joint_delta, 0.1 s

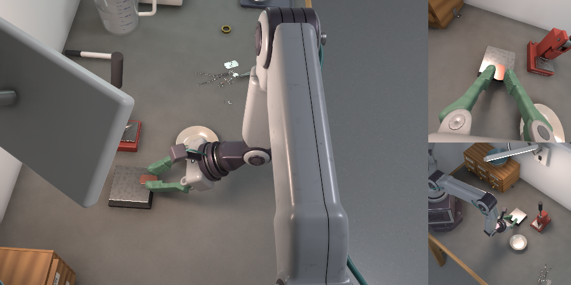R joints 39 71 114 98 55 -6, 385 -87 52, 56 59 -58, 72 -70 -2, 18. Camera 74 86 740, 37 -38 -85, -67 -74 5

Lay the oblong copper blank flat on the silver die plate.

R496497427451494591482
